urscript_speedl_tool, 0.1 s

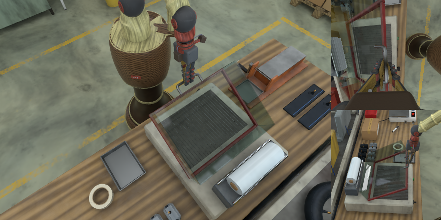R 69 727 586, 8 99 -11, -59 14 80, 11. Camera 1084, -3 86 51, 100 4 0

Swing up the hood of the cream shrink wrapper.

speedl(in_tool([0.003, -0.182, -0.128, -0.06, 0.00, 0.00]), a=5)
rq_move(254)
